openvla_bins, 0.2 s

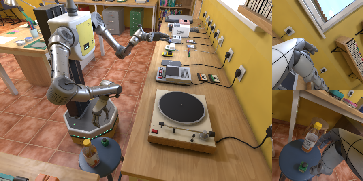R -216 202 1003, 10 87 49, -61 44 -66, 68, tips 12 8 134, 26 93 136, 7 93 135, -11 43 71. L 159 -359 1059, 15 55 -82, -98 17 -7, 104, tips 9 10 133, 25 -112 135, 7 -113 135, -11 -113 131. Camera 1463, 1 -78 -63

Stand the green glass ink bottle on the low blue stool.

129 111 119 128 128 128 170 128 128 128 128 128 128 128 128 128 128 128 128 128 128 128 128 128 128 255 128 128 128 128 128 128 128 128 128 128 128 128
